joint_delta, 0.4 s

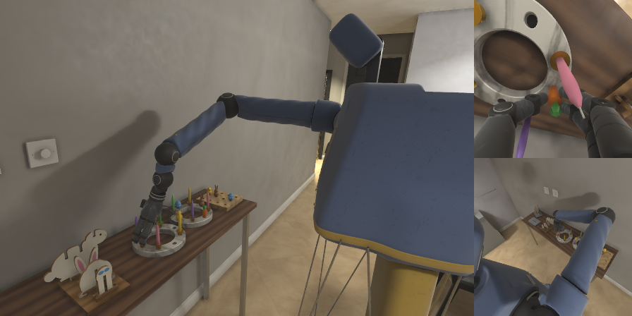R joints 95 4 -114 90 -56 -11 70, 808 206 63, 29 16 -94, -28 96 8, 17, tips 0 -20 177, 15 19 178, -15 20 178. Torso joints 749. Base. Camera 138 944 659, 34 -90 -26, -93 -36 3

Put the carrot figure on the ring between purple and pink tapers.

R500500500500500500500509t500495500i500505500m500505500 B500500500
